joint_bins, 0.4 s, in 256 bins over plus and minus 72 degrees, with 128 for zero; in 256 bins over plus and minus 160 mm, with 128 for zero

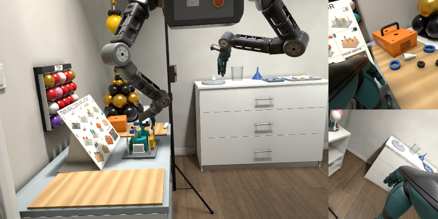R joints 5 43 -47 134 0 -83 61, 370 -139 324, 0 0 -100, 100 -1 0, 96, tips 15 -12 123, 21 106 124, 4 106 125, -13 107 122. L joints -36 27 -32 97 -43 -71 156, 166 308 59, 33 -2 -94, -6 -100 0, 22, tips 15 -21 124, 15 -73 126, 7 -43 74, -10 -40 66. Torso joints 575. Base. Camera -1239 100 476, 97 7 -22, 6 -100 -6

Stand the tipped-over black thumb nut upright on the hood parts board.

128 128 128 128 128 128 128 255 128 128 128 128 128 128 128 128 128 128 128 128 128 127 128 126 127 129 129 59 128 128 128 128 128 128 128 128 128 128 128 128 128 128 128 128
